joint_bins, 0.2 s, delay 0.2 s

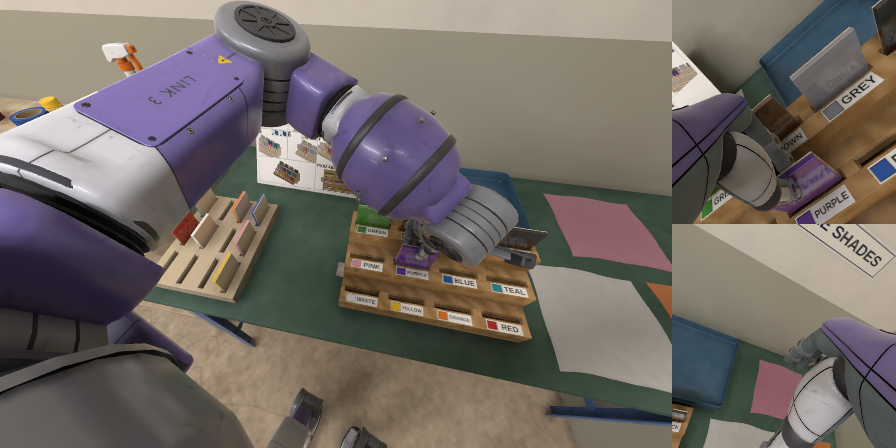R joints 132 52 -57 88 -102 108 -149, 502 -288 542, 0 0 -100, 100 0 0, 96, tips 15 -12 123, 21 106 124, 4 106 125, -13 107 122. L joints 118 15 -112 116 56 -88 120, 433 -4 148, -5 4 -100, -97 -23 4, 3, tips 15 -34 125, 22 -52 126, 4 -52 124, -13 -50 121. Torso joints 464. Base. Head 28 52. Camera 137 35 544, 54 29 -79, 47 -88 0

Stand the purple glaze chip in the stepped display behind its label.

128 128 128 128 128 128 128 255 128 128 128 128 128 128 128 128 128 128 128 128 126 128 127 127 126 129 129 0 128 128 128 128 128 128 128 128 128 128 128 128 128 128 128 128 128 128
